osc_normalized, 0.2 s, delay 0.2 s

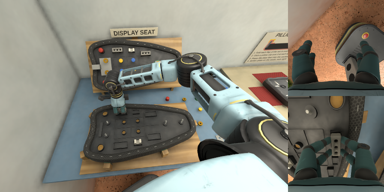R 501 -97 897, 0 0 -100, 92 -39 0, 16, tips 18 -16 129, 19 16 130, -19 16 130, -19 -16 130. L 64 319 485, 0 0 -100, 48 -88 0, 112, tips 19 66 131, 19 -66 131, -19 -66 131, -19 66 131. Base. Head -29 50. Camera 120 -36 1451, 56 -31 -77, -48 -88 0

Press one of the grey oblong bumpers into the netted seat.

[0.000, -0.003, -0.022, -0.006, -0.010, 0.000, 0.99, 0.000, 0.000, 0.000, 0.000, 0.000, 0.000, 0.000, 0.000, 0.000, 0.000, 0.000, 0.000, 0.000, 0.000, 0.000, 0.000, 0.000, 0.000, -1.00, 0.000, 0.000, 0.000, 0.000, 0.000, 0.000, 0.000, 0.000, 0.000, 0.000, 0.000, 0.000, 0.000, 0.000, 0.000, 0.000, 0.000]
